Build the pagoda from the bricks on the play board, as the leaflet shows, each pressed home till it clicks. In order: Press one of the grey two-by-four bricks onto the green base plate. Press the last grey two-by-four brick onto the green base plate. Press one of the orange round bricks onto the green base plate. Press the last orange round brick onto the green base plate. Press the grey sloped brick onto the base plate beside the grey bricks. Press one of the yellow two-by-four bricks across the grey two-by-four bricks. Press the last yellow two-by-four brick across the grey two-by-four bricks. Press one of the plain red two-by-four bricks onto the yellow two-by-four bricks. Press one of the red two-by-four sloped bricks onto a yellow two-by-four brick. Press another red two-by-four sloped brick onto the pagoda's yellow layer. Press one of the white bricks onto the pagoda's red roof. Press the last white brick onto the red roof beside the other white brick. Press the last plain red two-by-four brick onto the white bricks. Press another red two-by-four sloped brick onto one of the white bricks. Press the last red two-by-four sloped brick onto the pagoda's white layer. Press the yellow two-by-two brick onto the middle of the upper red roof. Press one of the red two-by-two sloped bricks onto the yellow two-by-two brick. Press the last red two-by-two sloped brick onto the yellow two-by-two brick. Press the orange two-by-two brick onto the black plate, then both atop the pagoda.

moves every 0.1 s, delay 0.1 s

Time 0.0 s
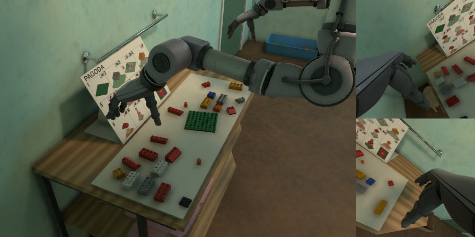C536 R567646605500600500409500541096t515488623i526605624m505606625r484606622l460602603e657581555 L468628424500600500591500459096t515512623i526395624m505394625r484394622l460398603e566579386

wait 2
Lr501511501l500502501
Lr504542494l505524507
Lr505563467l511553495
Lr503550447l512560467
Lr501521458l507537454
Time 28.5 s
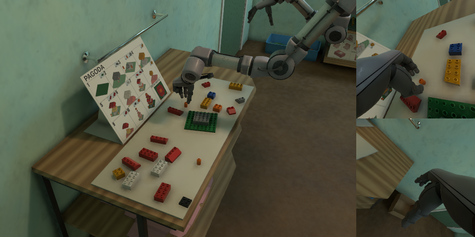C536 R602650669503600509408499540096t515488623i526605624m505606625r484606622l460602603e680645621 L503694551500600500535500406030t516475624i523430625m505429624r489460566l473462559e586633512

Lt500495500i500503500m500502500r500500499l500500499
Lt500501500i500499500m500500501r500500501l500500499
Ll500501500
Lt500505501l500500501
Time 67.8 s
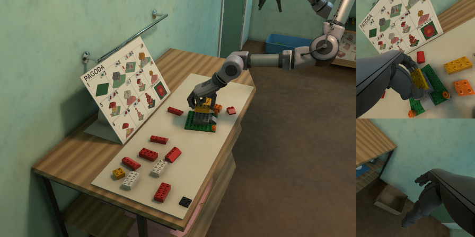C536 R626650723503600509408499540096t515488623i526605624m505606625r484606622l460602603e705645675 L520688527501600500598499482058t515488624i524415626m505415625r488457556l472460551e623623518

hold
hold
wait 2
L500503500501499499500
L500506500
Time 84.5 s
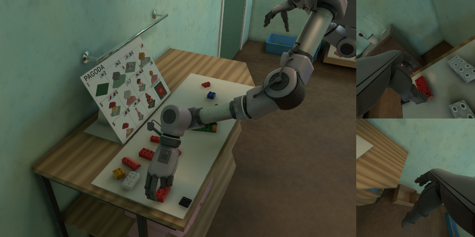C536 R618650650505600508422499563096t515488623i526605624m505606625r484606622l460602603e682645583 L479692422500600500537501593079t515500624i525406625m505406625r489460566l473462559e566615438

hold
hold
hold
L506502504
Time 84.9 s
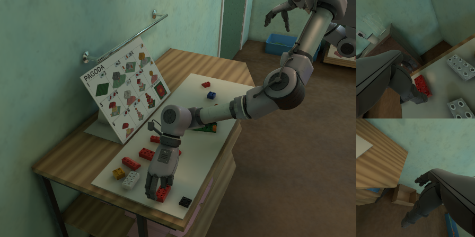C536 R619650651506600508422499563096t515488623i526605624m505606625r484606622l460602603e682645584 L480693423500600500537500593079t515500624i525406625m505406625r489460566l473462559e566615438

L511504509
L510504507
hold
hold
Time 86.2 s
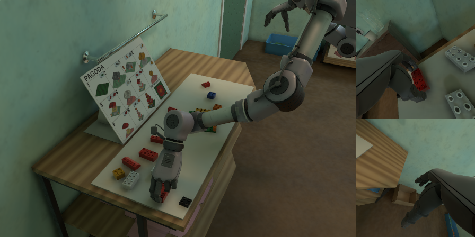C536 R619649651506600508422499563096t515488623i526605624m505606625r484606622l460602603e682645583 L482699425501600501536499593068t515494624i524412625m505411625r489460566l473462559e568618441

Lt500495500i499505500m500505500
Lt500499500i500501500m500505500
Lt500494500i500503500m500502500
Lt501481498i499509499m500507499r500500498l500500498
Lt502468495i499515499m500513498r500500497
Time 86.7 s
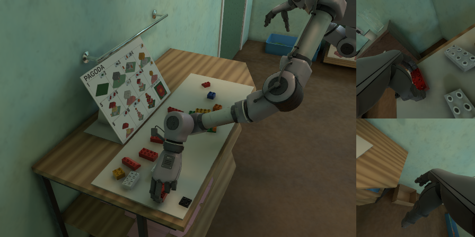C536 R619650651506600508422499563096t515488623i526605624m505606625r484606622l460602603e682645583 L482700425501600501536499593061t515492624i524416625m505416625r489460566l473462559e568620442

Lt503465493i499517498m500515497r500500497l500500497
Lt503465493i499519498m500517497r500500497
Lr500500497l500500498
L500498500r500500497l500500498
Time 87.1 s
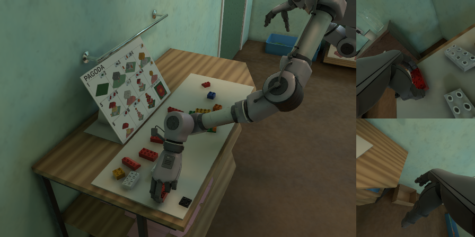C536 R619650651506600508422499563096t515488623i526605624m505606625r484606622l460602603e682645583 L482700425501600501536499593058t514489624i524417625m505416625r489460563l473462556e568620442

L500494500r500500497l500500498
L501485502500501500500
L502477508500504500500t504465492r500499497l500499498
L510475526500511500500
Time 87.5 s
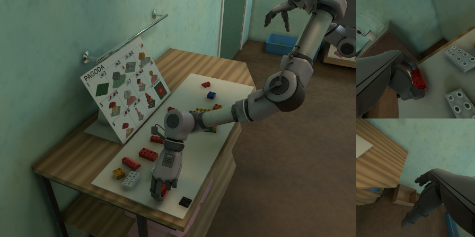C536 R619650651506600508422499563096t515488623i526605624m505606625r484606622l460602603e682645583 L483697425500600501537499593058t514489624i524417625m505417625r489460559l473462554e568617440

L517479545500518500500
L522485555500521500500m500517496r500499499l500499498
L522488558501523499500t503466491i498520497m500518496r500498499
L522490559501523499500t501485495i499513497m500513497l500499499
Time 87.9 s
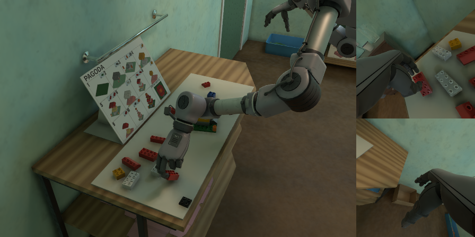C536 R619650651506600508422499563096t515488623i526605624m505606625r484606622l460602603e682645583 L488688440500600499556501583015t517462619i522432624m505430622r488459557l473461552e574611430

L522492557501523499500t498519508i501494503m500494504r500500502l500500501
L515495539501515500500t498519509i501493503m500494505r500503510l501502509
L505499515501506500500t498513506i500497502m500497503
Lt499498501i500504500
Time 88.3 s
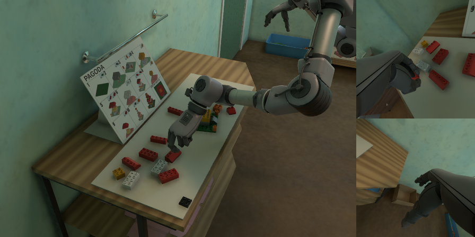C536 R619649651506600508422499563096t515488623i526605624m505606625r484606622l460602603e682645583 L497685462500600500577500563019t516467623i522433625m505432625r488459559l473462554e581615431

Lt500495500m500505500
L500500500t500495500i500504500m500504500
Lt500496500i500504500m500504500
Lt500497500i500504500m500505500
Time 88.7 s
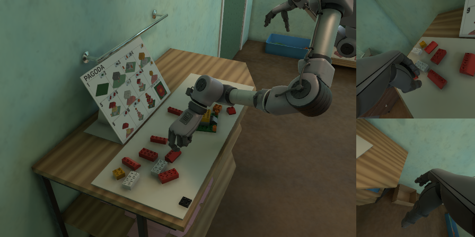C536 R619650651506600508422499563096t515488623i526605624m505606625r484606622l460602603e682645583 L496685462500600500578499563013t515464624i522438625m505436625r489460566l473463560e581615431

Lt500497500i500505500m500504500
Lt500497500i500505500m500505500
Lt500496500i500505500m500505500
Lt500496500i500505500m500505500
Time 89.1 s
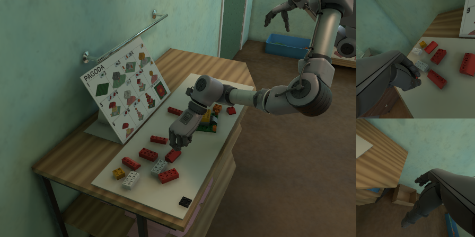C536 R619650651506600508422499563096t515488623i526605624m505606625r484606622l460602603e682645583 L496685462500600500578499563003t515461624i521443625m505442625r489460566l473463560e581615431

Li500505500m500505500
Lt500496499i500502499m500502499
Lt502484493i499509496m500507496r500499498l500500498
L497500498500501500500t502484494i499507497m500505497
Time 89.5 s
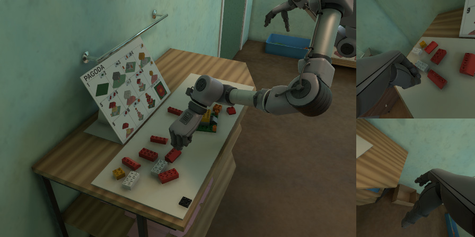C536 R619650651506600508422499563096t515488623i526605624m505606625r484606622l460602603e682645583 L496685462500600500578499563000t515458625i521447626m505448625r489460566l473463560e581615431

L490499492500503500500t500504500i501491501m500489501r500500499l500500499
L480499484500505500500t500531503i502474502m500473503r500500501l500500501
L469503476500507500500t499539502i504463500m500462502r500500502
L463507472499509501500t500537499m500473500r500500502
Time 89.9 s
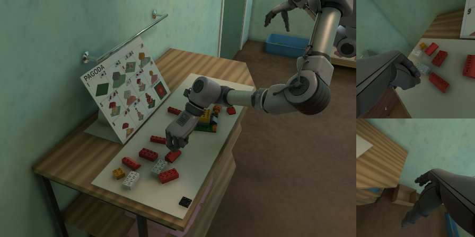C536 R619650651506600508422499563096t515488623i526605624m505606625r484606622l460602603e682645583 L492685459501600500580499560011t515463625i522437627m505437625r489460564l473463559e578612429

L465510473500509501500t500521498i502483498m500483498
L472512478500507501500m500493499
L480513485500505501500
L488513491
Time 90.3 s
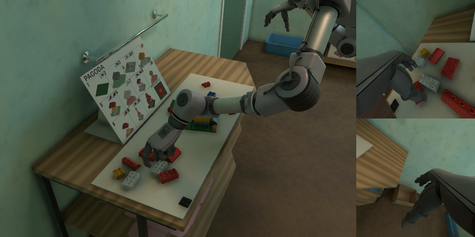C536 R619650651505600508422499563096t515488623i526605624m505606625r484606622l460602603e682645583 L478689448501600500587499550077t515499624i525407626m505407625r489460566l473463559e572611431

hold
hold
L500500500499501500500
hold
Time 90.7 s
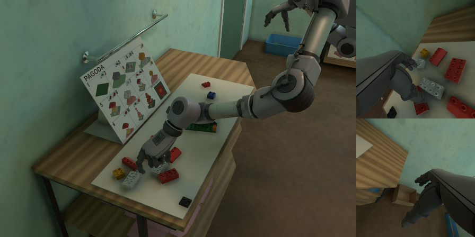C536 R619650651506600508422499563096t515488623i526605624m505606625r484606622l460602603e682645583 L475692445500600500588500548079t514501624i525406625m505406625r489460566l473463559e571614434

L500500501500500500500
hold
hold
B494497500
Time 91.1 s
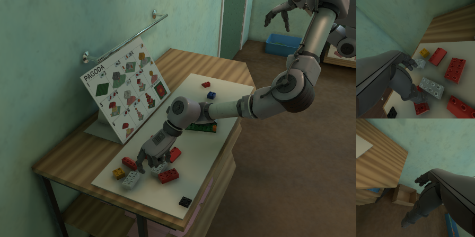C536 R619650651506600508422499563096t515488623i526605624m505606625r484606622l460602603e682645583 L475692446500600500588500547079t514501624i525406625m505406625r489460566l473463559e571614435

B483491501
B473486502
B474486502
B484491501
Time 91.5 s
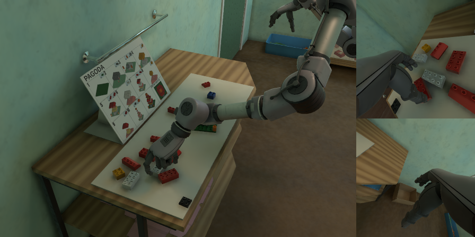C536 R627650649506600508422499563096t515488623i526605624m505606625r484606622l460602603e688645582 L484692443500600500588500548079t515501624i525406625m505406625r489460566l473463559e578614433

hold
hold
hold
L502501499
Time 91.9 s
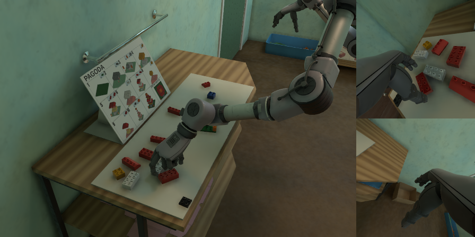C536 R629649648505600508422499563096t515488623i526605624m505606625r484606622l460602603e693645581 L486692443500600500588500548079t515501624i525406625m505406625r489460566l473463559e583614432

hold
hold
L500512500t500499500i500501500m500501500
L500524500t500495500i500505500m500504500
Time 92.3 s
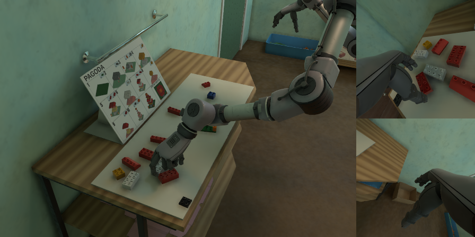C536 R629650648505600508422499563096t515488623i526605624m505606625r484606622l460602603e693645581 L486692443500600500588500548079t515501624i525406625m505406625r489460566l473463559e582614432

L501523501m500505500
L500513501t500495500i500505500m500505500
L500505499t500495500i500505500m500505500
Lt500495500i500505500m500505500
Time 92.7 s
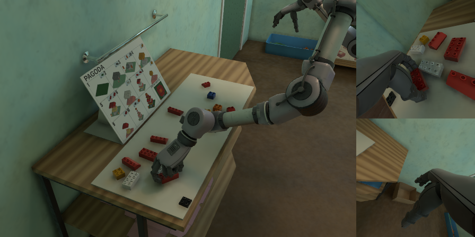C536 R629650648506600508422499563096t515488623i526605624m505606625r484606622l460602603e693645581 L487700443500600500588500548068t515495624i524412625m505412625r489460566l473463559e583620438

Lt500495500i500505500m500505500
Lt500496500i500505500m500505500
Lt500499500i500501500m500501500
Lt501487499i500505500m500505499r500500498l500500499
Lt502474497i499511499m500511498r500500497l500500497
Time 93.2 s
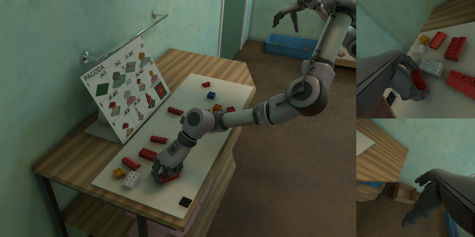C536 R629650648505600508422499563096t515488623i526605624m505606625r484606622l460602603e693645581 L487700443500600500588500548061t515493624i524416625m505416626r489460566l473463559e583621439

Lt503465493i499516498m500516496r500500497
Lt502467494i499517498r500500497l500500497
L500498500t503466493i499519498m500518496r500500497l500500498
L500495500t503466493r500500497l500500498
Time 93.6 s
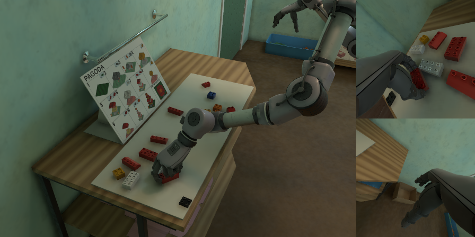C536 R629650648506600508422499563096t515488623i526605624m505606625r484606622l460602603e693645581 L487700443500600500588500548058t514489624i524417625m505417625r489460562l473463556e583621439

L500485500r500500497l500500498
L501475503500501500500
L507469519500505500500r500499497l500499498
L515471537501509500500
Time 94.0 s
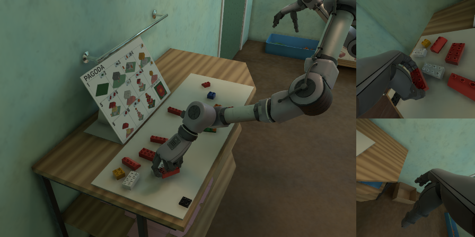C536 R629650648505600508422499563096t515488623i526605624m505606625r484606622l460602603e693645581 L487693444500600499588500547058t514490624i524417625m505417625r489460559l473462554e583616434

L521479550501512499500
L523486555500513499500r500499499l500499499
L523490557500513499500
L523492557501513500500
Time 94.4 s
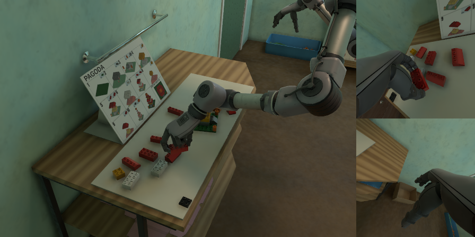C536 R629650648506600508422499563096t515488623i526605624m505606625r484606622l460602603e693645581 L495684464500600499595500532058t514490624i524417625m505417625r488458557l473461552e586613429

L523493558501514500500r500499499l500499499
L523495556501514499500
L523495556500514499500
L523495556500514500500
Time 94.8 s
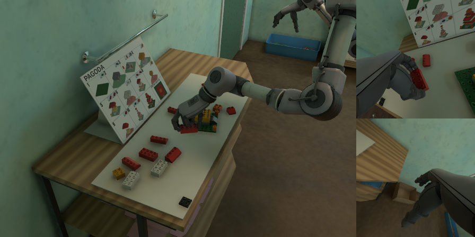C536 R629650648506600508422499563096t515488623i526605624m505606625r484606622l460602603e693645581 L505682488500600500599500512058t514490624i524417625m505417625r488457556l472460551e594625439

L523497556500513500500
L522498556501513499500
L520501550501512499500
L517505543500511500500
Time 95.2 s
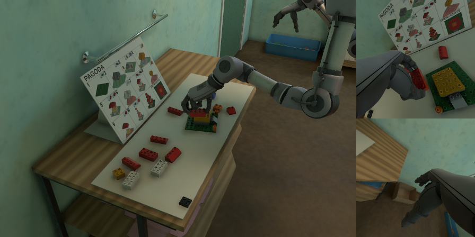C536 R629650648506599508422499563096t515488623i526605624m505606625r484606622l460602603e693645581 L514680511501600500600499493058t514490624i524417625m505417625r488457555l472460551e604639459

L513510531500508500500
L509510520500505500500
L504506509
hold
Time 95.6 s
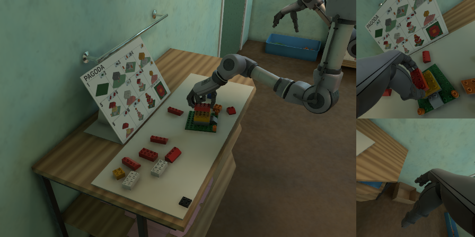C536 R629650648506600508422499563096t515488623i526605624m505606625r484606622l460602603e693645581 L519684522500600499599500483058t514490624i524417625m505417625r488457555l472460551e611644474

L500501500501500499500
hold
hold
hold
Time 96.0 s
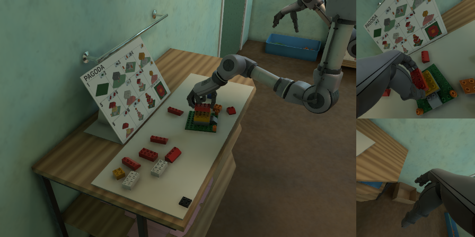C536 R629650648506600508422499563096t515488623i526605624m505606625r484606622l460602603e693645581 L519684523501600500599499483058t514490624i524417625m505417625r488457555l472460551e611644475

hold
L500503500
L500507500501499501500
L500508500
L501507500
L500505500
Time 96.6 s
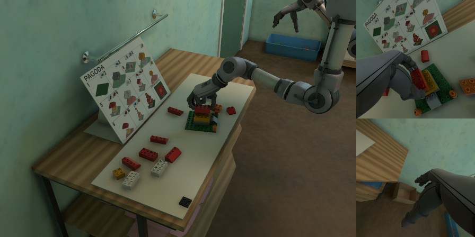C536 R629650648506600508422499563096t515488623i526605624m505606625r484606622l460602603e693645581 L519686523500600501599500484058t514490624i524417625m505417625r488457555l472460551e612644475

L500504500
L500503499
L500502499
L500502500t505465492
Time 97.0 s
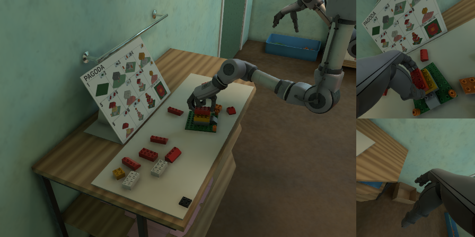C536 R629650648506600508422499563096t515488623i526605624m505606625r484606622l460602603e693645581 L519688523500600501599500484058t514490624i524417625m505417625r488457555l472460551e612644475

L500501500
hold
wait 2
L501503500
L502506499499500499500
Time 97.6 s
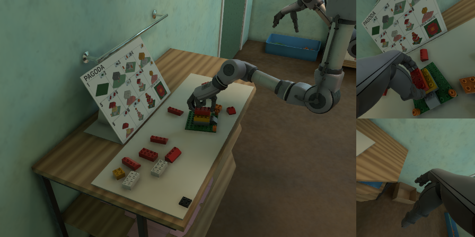C536 R629650648506600508422499563096t515488623i526605624m505606625r484606622l460602603e693645581 L519688523500600501599500484057t515490624i524417625m505417625r488457555l472460551e612644475

L502509499
L503512498
L504514498
L505515497t503465493
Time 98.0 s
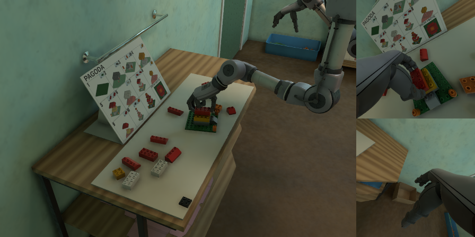C536 R629650648505600508422499563096t515488623i526605624m505606625r484606622l460602603e693645581 L519689523500600501599500483057t515490624i524418625m505418625r488457555l472460551e613644475

L505512498499499498500
hold
hold
L504509498t502473496i499513499m500513498
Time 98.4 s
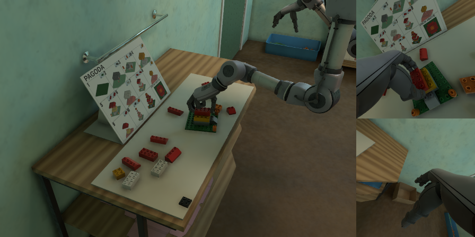C536 R629650648505600508422499563096t515488623i526605624m505606625r484606622l460602603e693645581 L519690523500600501599500484057t514490624i524418625m505418625r488457555l472460551e613644475

L502506499500500499500t501491500i500504500m500504500
L501503499500500500500t500501500i500499500m500500501
L501501499m500499500
L500500500t500500499i500499500
L500499500t500501500m500500499
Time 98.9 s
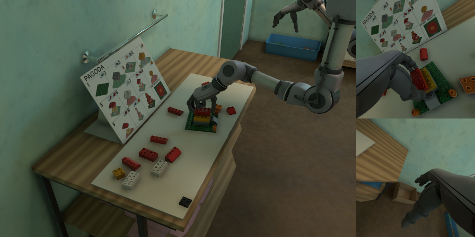C536 R629650648505600508422499563096t515488623i526605624m505606625r484606622l460602603e693645581 L519690523500600501599500484061t514492624i524416625m505416625r488457555l472460551e612644475

L500496500t500503500i500498500m500498500
L500492500500500501500t500506500i501493500m500493500r500501503l500501502
L499485501t500507500i501491500m500490500r500501505l501502505
L496479503500501500500t501507500i501490500m500489500r500501505l501502506
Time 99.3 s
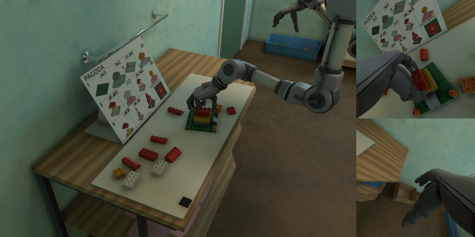C536 R629649648505600508422499563096t515488623i526605624m505606625r484606622l460602603e693645581 L519688523500600501599500484068t514496624i524413625m505413625r488457556l472460551e612644475

L483476511500506500500t501505500r500501506l500501505
L469477519500512500500i500498500m500498500r500501505l500500504
L460485525499515500500r500501504
L458495526499516500500
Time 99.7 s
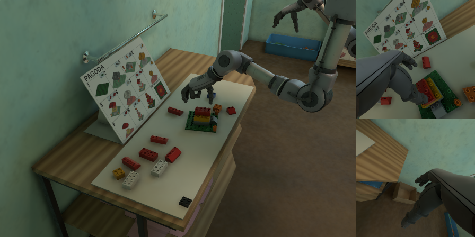C536 R629650648506600508422499563096t515488623i526605624m505606625r484606622l460602603e693645581 L513679527500600500597500475084t515503624i525404625m505403625r489459564l473462558e604643477

L461511525500515500500t500500501
L465523522500513500500
L475530516500510501500r500500501
L483531511501507501500
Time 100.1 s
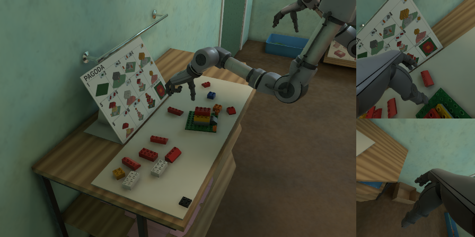C536 R629650648506600508422499563096t515488623i526605624m505606625r484606622l460602603e693645581 L496682537500600499589499455085t515503624i525404625m505404625r489460565l473462559e588641486

L491529506
L496521502500501501500
L500512501
hold
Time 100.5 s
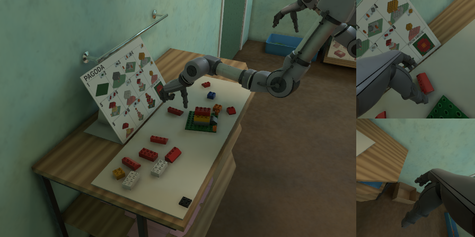C536 R629650648505600508422499563096t515488623i526605624m505606625r484606622l460602603e693645581 L491693540500600500586500450084t515503625i525404625m505404625r489460566l473462559e584639491

L500501500500500500500
hold
hold
hold
